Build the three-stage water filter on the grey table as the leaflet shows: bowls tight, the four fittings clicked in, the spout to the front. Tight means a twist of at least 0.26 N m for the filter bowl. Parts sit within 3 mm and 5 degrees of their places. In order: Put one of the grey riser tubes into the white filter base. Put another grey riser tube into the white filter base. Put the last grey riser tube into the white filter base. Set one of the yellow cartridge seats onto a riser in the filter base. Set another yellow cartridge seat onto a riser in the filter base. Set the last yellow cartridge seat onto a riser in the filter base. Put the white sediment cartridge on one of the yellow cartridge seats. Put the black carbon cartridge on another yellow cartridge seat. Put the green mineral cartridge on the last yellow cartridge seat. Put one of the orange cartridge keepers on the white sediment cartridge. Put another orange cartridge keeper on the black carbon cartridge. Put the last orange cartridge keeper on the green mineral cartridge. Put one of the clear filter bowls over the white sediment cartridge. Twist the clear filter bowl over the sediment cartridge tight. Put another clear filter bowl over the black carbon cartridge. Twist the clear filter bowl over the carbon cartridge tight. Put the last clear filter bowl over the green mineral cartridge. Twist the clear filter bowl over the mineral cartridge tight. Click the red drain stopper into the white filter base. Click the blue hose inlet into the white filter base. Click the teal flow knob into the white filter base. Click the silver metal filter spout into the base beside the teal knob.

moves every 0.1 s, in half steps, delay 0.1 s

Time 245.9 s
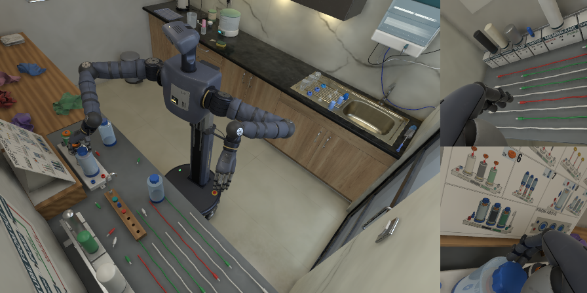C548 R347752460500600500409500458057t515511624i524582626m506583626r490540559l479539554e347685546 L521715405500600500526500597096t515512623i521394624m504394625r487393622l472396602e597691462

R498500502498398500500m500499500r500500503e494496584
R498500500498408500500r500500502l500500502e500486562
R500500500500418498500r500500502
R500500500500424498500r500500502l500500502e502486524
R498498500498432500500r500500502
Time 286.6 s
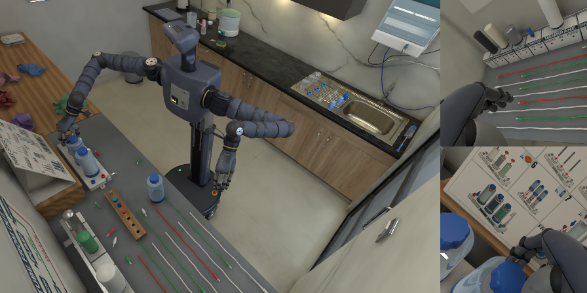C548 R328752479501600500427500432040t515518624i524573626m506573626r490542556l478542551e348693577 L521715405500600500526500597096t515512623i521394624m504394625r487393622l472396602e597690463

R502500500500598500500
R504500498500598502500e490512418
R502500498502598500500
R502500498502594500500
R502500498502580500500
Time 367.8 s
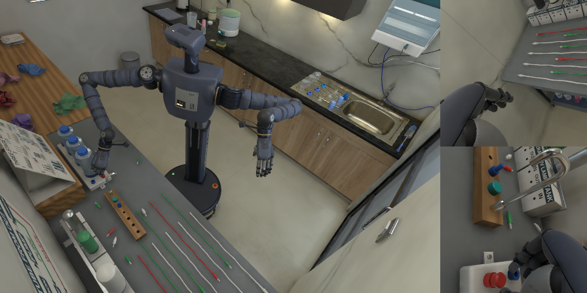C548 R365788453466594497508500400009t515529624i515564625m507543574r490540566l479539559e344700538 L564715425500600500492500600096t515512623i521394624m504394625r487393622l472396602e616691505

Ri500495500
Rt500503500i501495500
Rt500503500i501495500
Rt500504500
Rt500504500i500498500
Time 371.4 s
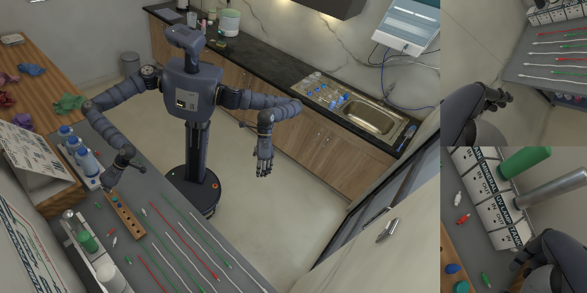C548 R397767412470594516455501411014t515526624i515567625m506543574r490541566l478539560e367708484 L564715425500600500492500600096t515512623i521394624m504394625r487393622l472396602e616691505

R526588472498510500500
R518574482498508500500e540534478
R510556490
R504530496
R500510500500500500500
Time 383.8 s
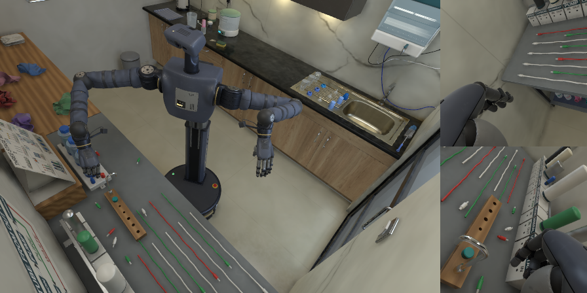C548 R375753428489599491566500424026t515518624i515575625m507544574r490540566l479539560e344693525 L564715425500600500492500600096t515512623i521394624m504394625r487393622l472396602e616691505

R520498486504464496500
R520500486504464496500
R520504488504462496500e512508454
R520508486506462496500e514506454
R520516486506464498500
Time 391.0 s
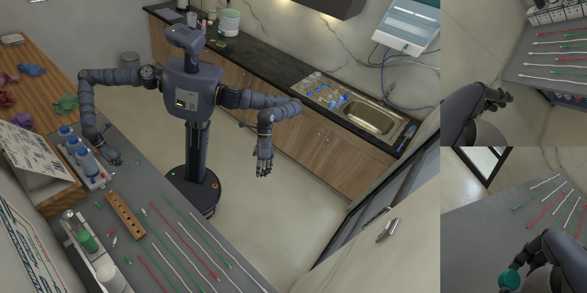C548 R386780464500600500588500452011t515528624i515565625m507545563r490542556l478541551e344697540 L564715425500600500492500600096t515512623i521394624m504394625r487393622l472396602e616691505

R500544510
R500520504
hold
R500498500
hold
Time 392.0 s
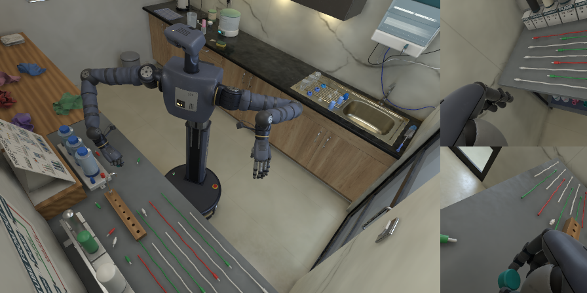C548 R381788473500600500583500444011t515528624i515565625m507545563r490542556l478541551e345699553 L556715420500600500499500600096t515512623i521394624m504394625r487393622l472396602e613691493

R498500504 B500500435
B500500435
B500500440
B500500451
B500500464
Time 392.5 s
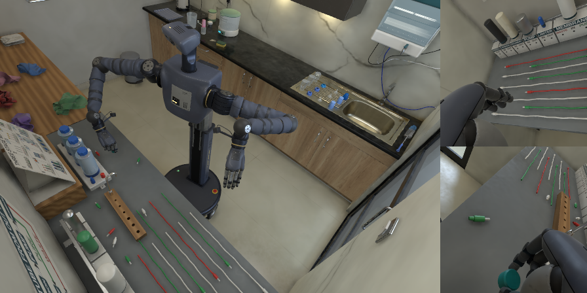C548 R367788502500600500566500425011t515528624i515565625m507545563r490542556l478541551e351699585 L523715406500600500524500597096t515512623i521394624m504394625r487393622l472396602e598691464

R500500498 B500500480
L504500500
R502500496
hold
hold
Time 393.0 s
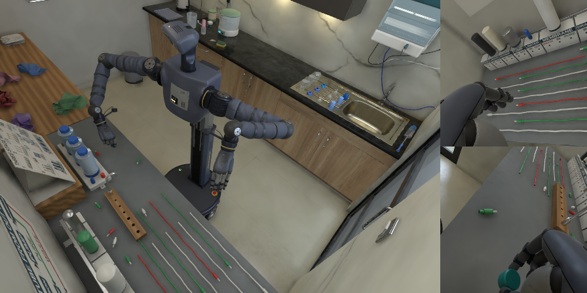C548 R366788506500600500563500423011t515528624i515565625m507545563r490542556l478541551e353699589 L519715404500600500527500596096t515512623i521394624m504394625r487393622l472396602e596691461

L500500500
hold
hold
hold
R498492508500506500500
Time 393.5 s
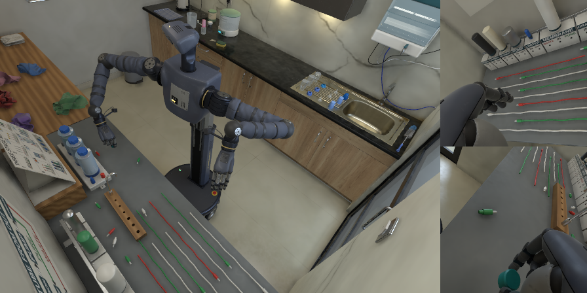C548 R366788506500600500563500423011t515528624i515565625m507545563r490542556l478541551e353699589 L519715404500600500527500596096t515512623i521394624m504394625r487393622l472396602e596691461

R496482518500514500500
R492468530500524500500
R488458540500532500500
R482454542500536500500
R474454538500538500500
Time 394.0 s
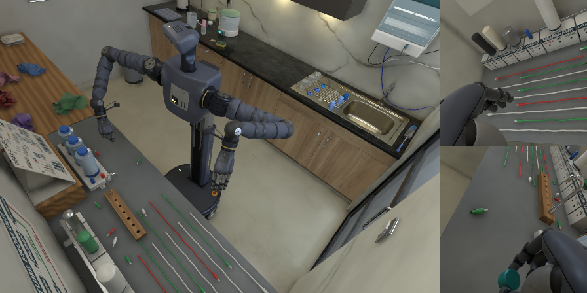C548 R363779514500600500543500410011t515528624i515565625m507545563r490542556l478541551e358690601 L519715404500600500527500596096t515512623i521394624m504394625r487393622l472396602e596691461

R464454532500538500500
R454454528500538500500
R440454524500538500500
R428454518500538500500
R416454510500536500500
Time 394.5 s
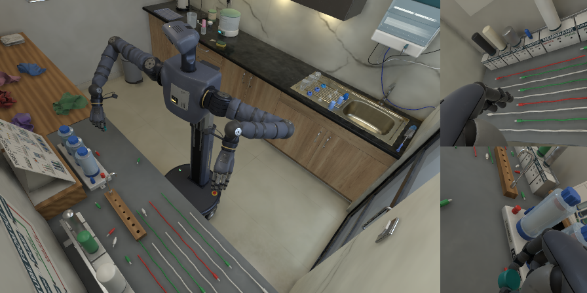C548 R346765522500600500504500400011t515528624i515565625m507545563r490542556l478541551e366682612 L519715404500600500527500596096t515512623i521394624m504394625r487393622l472396602e596691461

R406456504500536500500
R400458500502536500500
R398460496502532500500
R400468492500530502500
R404478492500528502500
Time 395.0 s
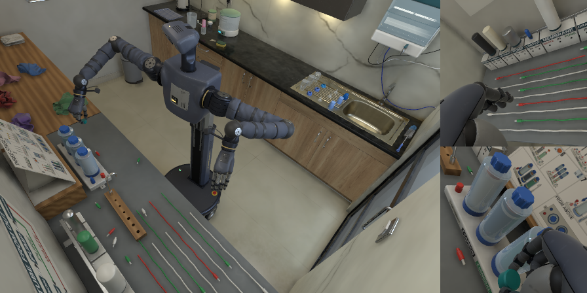C548 R321755521500600500475500403011t515528624i515565625m507545563r490542556l478541551e364683610 L519715404500600500527500596096t515512623i521394624m504394625r487393622l472396602e596691461

R420502492500522502500
R438532492500518500500
R456566494500512500500
R466592496500508502500
R474606498500508502500
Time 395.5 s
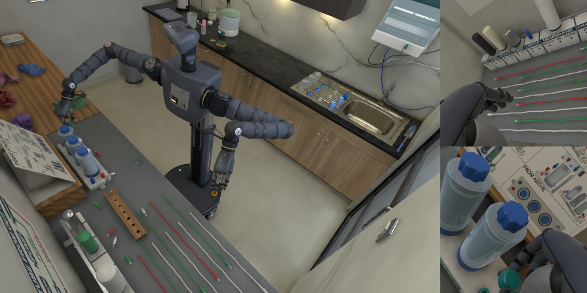C548 R305767519501600500460500408011t515528624i515565625m507545563r490542556l478541551e357690600 L519715404500600500527500596096t515512623i521394624m504394625r487393622l472396602e596691461

R480604498500506502500
R488586500
R494564502500502502500e490522474
R498534502
hold
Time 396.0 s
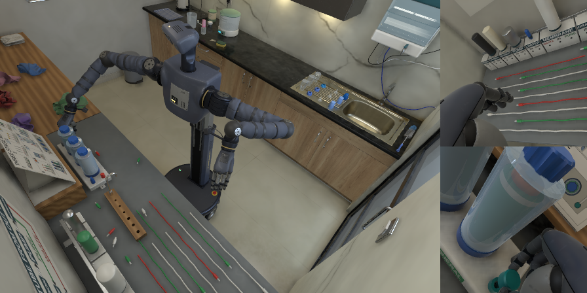C548 R301787519500600500457500410011t515528624i515565625m507545563r490542556l478541551e354697592 L519715404500600500527500596096t515512623i521394624m504394625r487393622l472396602e596690461

R502500500
hold
R500500500
R500504500
R502510500
R504512498
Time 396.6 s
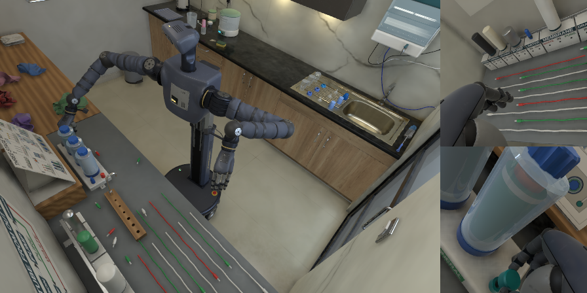C548 R302788519500600500457500410011t515528624i515565625m507545563r490542556l478541551e354698592 L519715404500600500527500596096t515512623i521394624m504394625r487393622l472396602e596690461

R502512498
R502510500
R500510500
R500512500
R500512500
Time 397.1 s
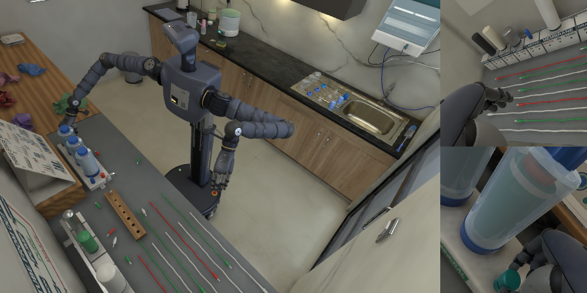C548 R302791518500600500457500410011t515528624i515565625m507545563r490542556l478541551e354699591 L519715404500600500527500596096t515512623i521394624m504394625r487393622l472396602e596690461

R500510500502500500500
R500510498
R500500500500500500500
hold
hold
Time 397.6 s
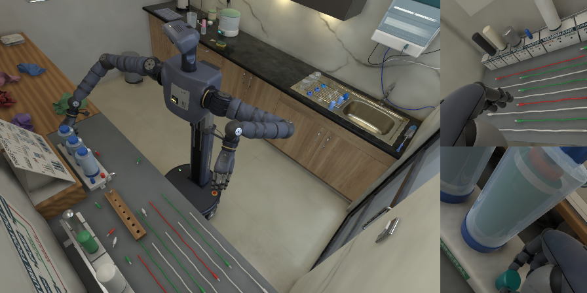C548 R302792518500600500457500410011t515528624i515565625m507545563r490542556l478541551e354700590 L519715404500600500527500596096t515512623i521394624m504394625r487393622l472396602e596690461

hold
hold
hold
R502500500t502517495i503484495m500500499r500501500
R502498500t501508498i501493498
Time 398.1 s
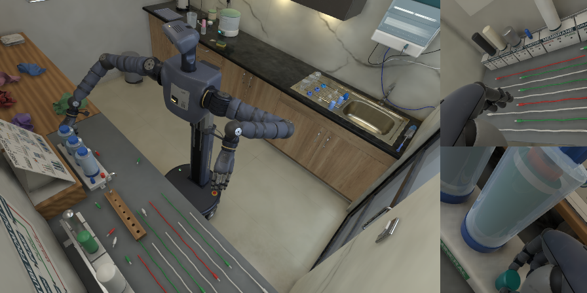C548 R302792518500600500457500410011t515528624i515565625m507545563r490542556l478541551e354700590 L519715404500600500527500596096t515512623i521394624m504394625r487393622l472396602e596690461

R500496498t500499500i500501500m500500501r500499500
R500494498t500498500i500502500m500500501r500499500
R500488500t500497500i500502500
R500482500t500497500i500503500
R498478500i500503500
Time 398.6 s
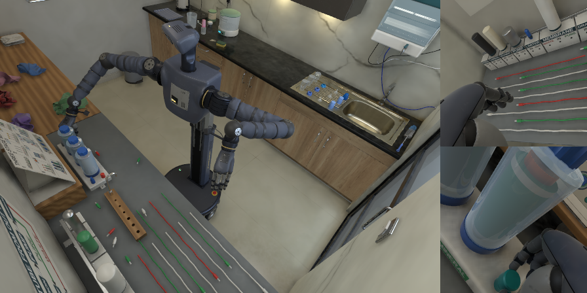C548 R302789518500600500457500410017t515524624i515569625m507545564r490542556l478541551e354698591 L519715404500600500527500596096t515512623i521394624m504394625r487393622l472396602e596690461

R498478502t500497500m500499504r500500503l500499501
R498486502m500500506r500499504l500498505
Ri500501500m499500506r500497505l500499504
R500500500m499500506r500499506l501499506
Rm500500502
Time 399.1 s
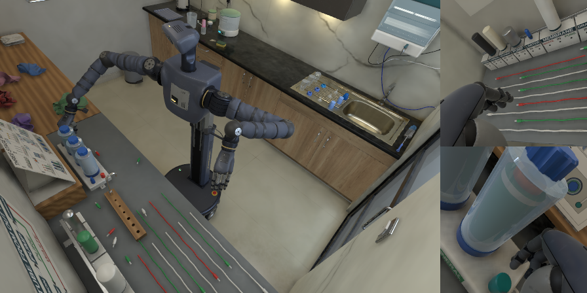C548 R302787519500600500457500410020t514522624i515571625m506544571r490540562l478540556e354697592 L519715404500600500527500596096t515512623i521394624m504394625r487393622l472396602e596690461

Rm500500502r500501503l501500504
Rm500500502r500500502l500500502
hold
hold
Rm500500501
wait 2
R502500500t501505500i500496500
hold
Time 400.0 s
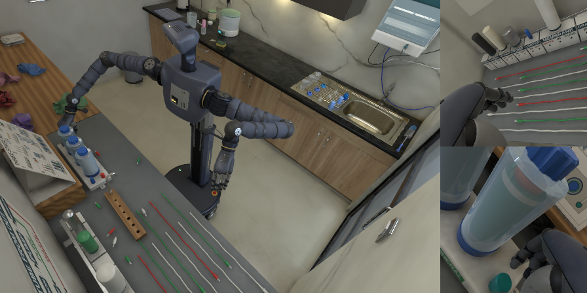C548 R302787518500600500457500410019t515523624i515571625m506544574r490540566l479539559e354697592 L519715404500600500527500596096t515512623i521394624m504394625r487393622l472396602e596690461

Ri500496500
Rt500504500i500496500
Ri500496500
Rt500504500i500496500
Rt500504500i500496500
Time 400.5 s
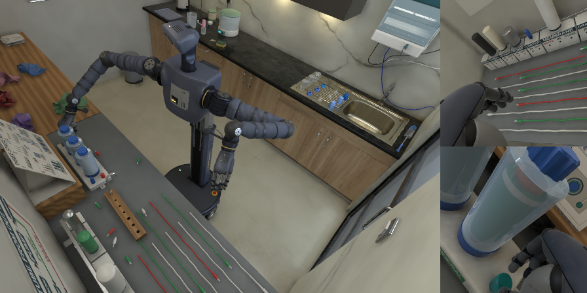C548 R302787518500600500457500410009t515529624i516564625m506544574r490540566l479539559e354697593 L519715404500600500527500596096t515512623i521394624m504394625r487393622l472396602e596690461

Ri500496500
Rt499504500i500495500
Rt499504500i500495500
Rt500504500i501496500
Rt501500500i500499500
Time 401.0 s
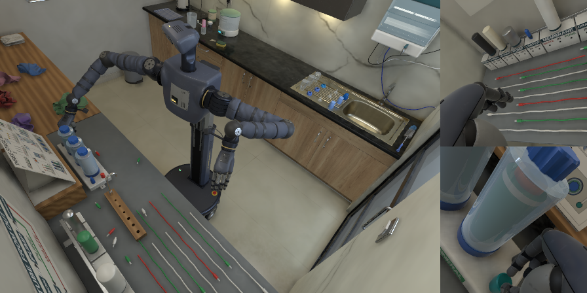C548 R302787519500600500457500410000t515535624i516557626m506544574r490540566l479539559e354697593 L519715404500600500527500596096t515512623i521394624m504394625r487393622l472396602e596690461

Rt501507498i501492498m500500499r500500499l500500499
Rt500502500i500499500m500500501r500500501l501500500
Rt500507498i501493498m500500499r499500500
Rt501514495i502486494m500500497r500500498l500500498
R500504500t500501500i500499500m499500500r499500500l499500500
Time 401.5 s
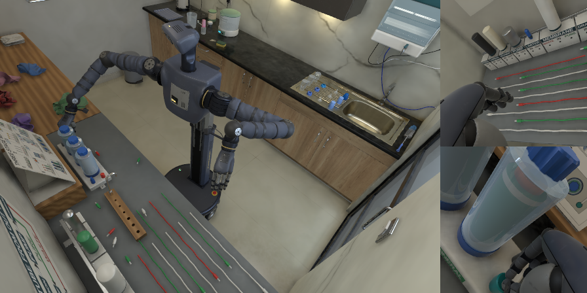C548 R302787519500600500457500410000t515541623i517551624m506544572r490540565l479539558e354697593 L519715404500600500527500596096t515512623i521394624m504394625r487393622l472396602e596690461

R500510500t499497501i499504501m500500502r500500501l500500501
R500516500t500497501m500500502
R500516500t500498501
R500522502i499503501
R500528502i499504501
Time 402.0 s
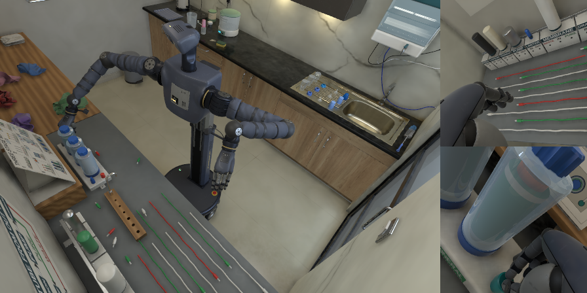C548 R302788519499600500457499410000t515539624i516553625m506544574r490540566l479539560e354698592 L520715404500600500527500596096t515512623i521394624m504394625r487393622l472396602e596690461

R500530502t500498501
Ri499505502
Rt500497501
Ri499505502
Rt500497501i499506502
R500522502t500488501i498516501
R500506502t500485501i497519501
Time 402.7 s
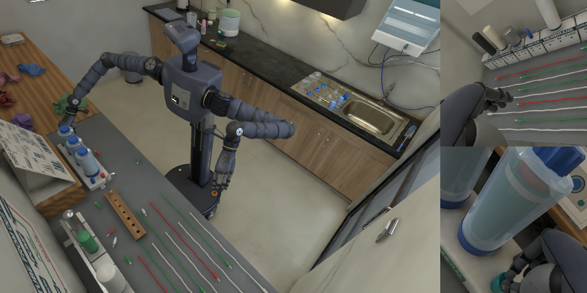C548 R302788518499600499457499410000t515539624i517553625m506544574r490540566l479539560e354699591 L520715404499600500527500596096t515512623i521394624m504394625r487393622l472396602e596690461

R500488500t500483501i497521501
R498466498t500494500i498517501
R502436500t500502500i500499500
R504410502t500505500i501492500
R502398500
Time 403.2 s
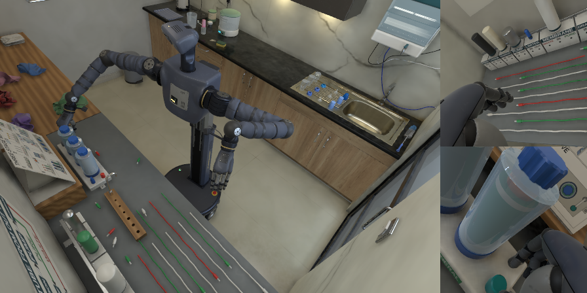C548 R302779519500600500457500410016t515526625i514572626m506544574r490540566l479539560e356693596 L519715404500600500527500596096t515512623i521394624m504394625r487393622l472396602e596690461

R498396500
R498410500
R498428500
R500454500
R502480498
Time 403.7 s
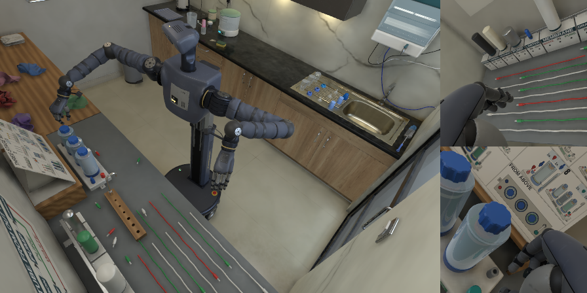C548 R302754519500600500457500410011t515529625i515565626m506544574r490540566l479539560e358687602 L519715404500600500527500596096t515512623i521394624m504394625r487393622l472396602e596690461

hold
R498500500
hold
Rt500499500i500501500m500500501
Rt500491502i500511502m499501511
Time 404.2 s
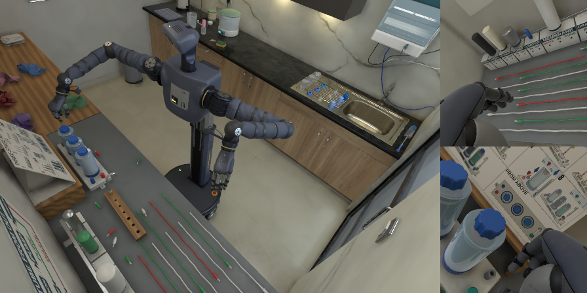C548 R302753519500600500457500410011t515529625i515565626m506544574r490540566l479539560e358687602 L519715404500600500527500596096t515512623i521394624m504394625r487393622l472396602e596690461

Rt500476502i502525502m498513534
Rt500466499i506533499m498541547
Rt500469496i507527496m500554537
Ri506516496m502548516
Rm502527502
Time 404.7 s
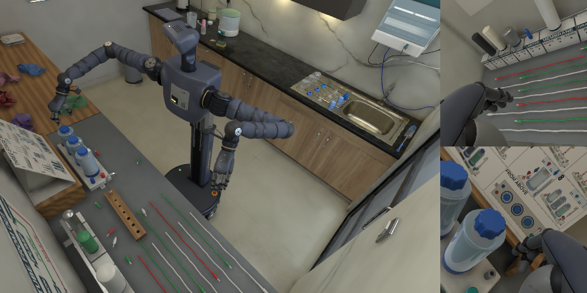C548 R302753519500600500457500410087t515493624i521601625m505589625r490540566l479539560e358687602 L519715404500600500527500596096t515512623i521394624m504394625r487393622l472396602e596690461

hold
Ri501501500
hold
Rt500504501i500497501m500499500
R504488492t500515502i500485502m500490500
R512470482500504498500t500517501i500484501m500488500
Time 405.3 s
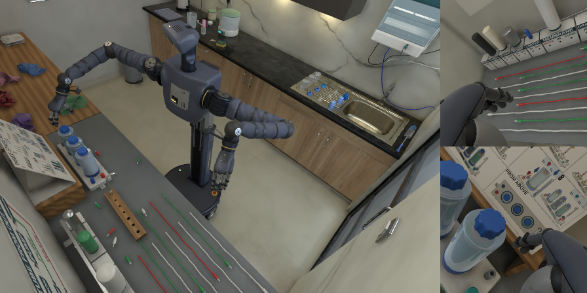C548 R302753519500600500457500410096t515490623i524604625m506605625r490540566l479539560e358687602 L519715404500600500527500596096t515512623i521394624m504394625r487393622l472396602e596690461

R524456462498508496500t500513500i500488500m500488500
R536450442496510494500t500510500i500490500m500488500
R546462426496514492500t500514500i500488500m500488500
R556482416496516492500t500516500i500488500m500488500
R560496412496516492500i500489500m500488500
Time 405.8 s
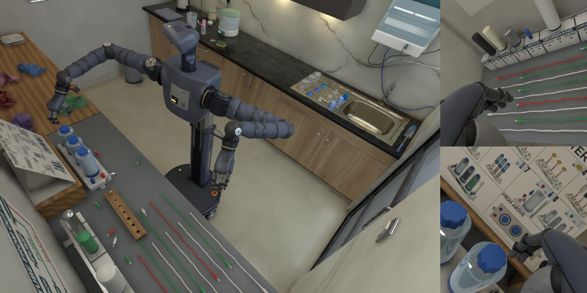C548 R313743501505600497447500415049t515517624i524579626m506583625r490540566l479539560e355689597 L519715404500600500527500596096t515512623i521394624m504394625r487393622l472396602e596690461

R562500412494518492500t500502500i500495500m500488500e478514454
R566500414494518492500t500501500i500494500m500495500e478510448
R570500416494518492500t500499500i500499500m500498500
R572502418494518492500t501508499i500495499m500497499r500500499l500500499
R572502420492516492500t500503500i500499500m500497500r500501500l501500500
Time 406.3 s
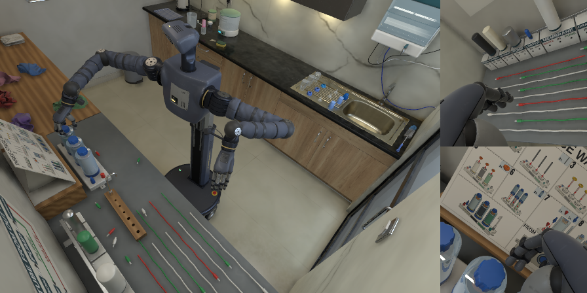C548 R330743480511599491435500424036t515521624i524572626m506573625r490540566l479539560e350694582 L519715404500600500527500596096t515512623i521394624m504394625r487393622l472396602e596690461

R574502422492516492500t501509498i500494499m500495499r500500499l500500499
R576502424492518494500t500498500i500501500m501500500
R578504426492518494500r500500501l500500501e492520422
R580508428492518494500r500500501l500500501e496520420
R578520430492516494500e502526418
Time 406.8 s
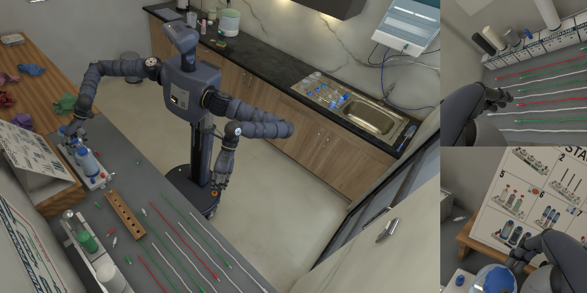C548 R351743458515597481423500436031t515524624i524570625m507570625r490540566l479539560e347700561 L519715404500600500527500596096t515512623i521394624m504394625r487393622l472396602e596690461

R578534434494516494500
R572552442494516494500
R564568452494514496500
R554582462494510496500
R544592468494508498500
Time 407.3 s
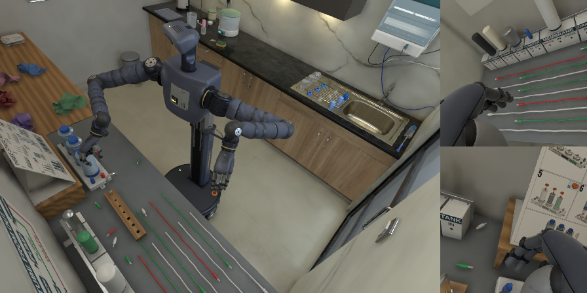C548 R371757442517595473415500447032t515523624i524570625m507571625r490540566l478539560e352713542 L519715404500600500527500596096t515512623i521394624m504394625r487393622l472396602e596691461

R536596470496506498500e532552460
R532594466e532544460
R526580464498502500500e532540462
R522558466
R514530476
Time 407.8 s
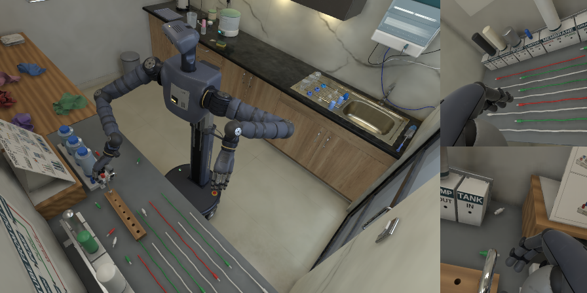C548 R380781432517594470413500451032t515523624i524570625m507571625r490540566l478539560e361725531 L519715404500600500527500596096t515512623i521394624m504394625r487393622l472396602e596691461

hold
R500500500
hold
hold
R500510496
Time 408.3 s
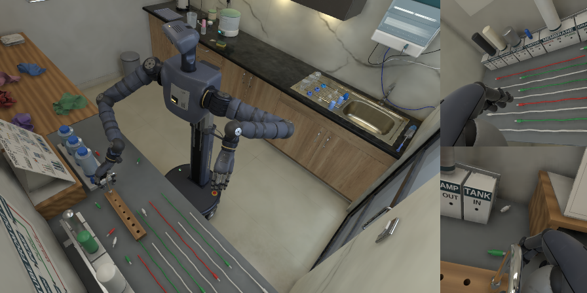C548 R381783430517594470413500451032t515523624i524570625m507571625r490540566l478539560e362726530 L519715404500600500527500596096t515512623i521394624m504394625r487393622l472396602e596691461

R502526492
R506534490
R506536490
R506534490
R504534490
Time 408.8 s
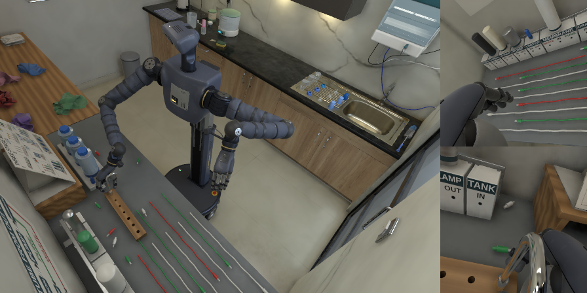C548 R383792428517594470413500451032t515523624i524570625m507571625r490540566l478539560e366730528 L519715404500600500527500596096t515512623i521394624m504394625r487393622l472396602e596691461

R504524492
Re502498494
hold
hold
R500500502t500501500i500499500m499499500
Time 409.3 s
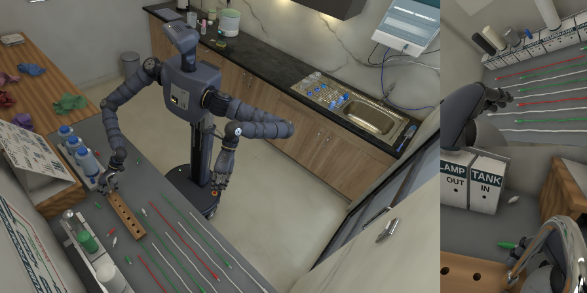C548 R383795427517594470413500451032t515523624i524570625m507571625r490540566l478539560e367731526 L519715404500600500527500596096t515512623i521394624m504394625r487393622l472396602e596690461

Rt500504500i500496500m499496500
hold
Rt500504500i500496500m500496500
Rt500503500i500496500m500496500
Rt500503500i500496500m500496500
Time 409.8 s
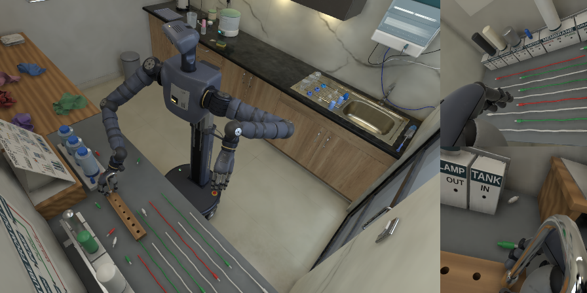C548 R383795427517594470413500451021t515528624i524565625m506565625r490540566l478539560e367731527 L519715404500600500527500596096t515512623i521394624m504394625r487393622l472396602e596690461

Rt500503500i500496500m500496500
Rt500503500i500496500m500496500
Rt499503500i500496500m500496500
Rt499503500i500496500m500496500
Rt500503500m500495500
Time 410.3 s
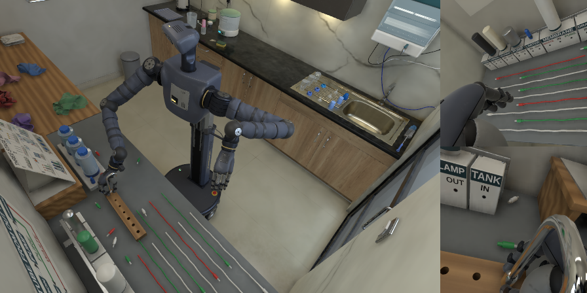C548 R383795427517594470413500451013t515532624i524560626m506559625r490540566l478539560e367731526 L519715404500600500527500596096t515512623i521394624m504394625r487393622l472396602e596690461

Rt500501500i500499500m500499500
Rt501508498i499497499m500497498r500500498l501500498
Rt501514495i499494497m500495496r500500497l501500497
Rt502516494i498492497m500493496r500500497
R500486500t502516494i499491497m500491496r500500497l501500497
